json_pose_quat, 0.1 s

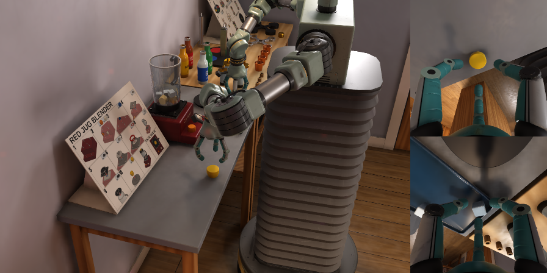R 374 -309 27, 0 0 -100, 11 -99 0, 46, tips 0 -31 147, 27 16 147, -27 15 147. L 348 272 90, 0 0 -100, 0 -100 0, 64, tips 0 40 146, 35 -20 147, -34 -20 146. Base. Camera 57 1598 1084, 20 -81 -56, -97 -23 0
{"right": {"position": [0.374, -0.309, 0.027], "rotation": [0.002, -0.999, -0.053, -0.001], "gripper": 0.046, "thumb": [0.000, -0.031, 0.147], "index": [0.027, 0.016, 0.147], "middle": [-0.027, 0.015, 0.147]}, "left": {"position": [0.348, 0.272, 0.090], "rotation": [0.001, -1.000, -0.002, 0.002], "gripper": 0.064, "thumb": [0.000, 0.040, 0.146], "index": [0.035, -0.020, 0.147], "middle": [-0.034, -0.020, 0.146]}, "base": [0.000, 0.000, 0.000]}

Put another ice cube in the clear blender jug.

{"right": {"position": [0.373, -0.309, 0.026], "rotation": [0.002, -0.999, -0.054, 0.000], "gripper": 0.040, "thumb": [0.000, -0.026, 0.147], "index": [0.023, 0.014, 0.147], "middle": [-0.023, 0.013, 0.147]}, "left": {"thumb": [0.000, 0.039, 0.146], "index": [0.034, -0.020, 0.146], "middle": [-0.035, -0.020, 0.146]}}
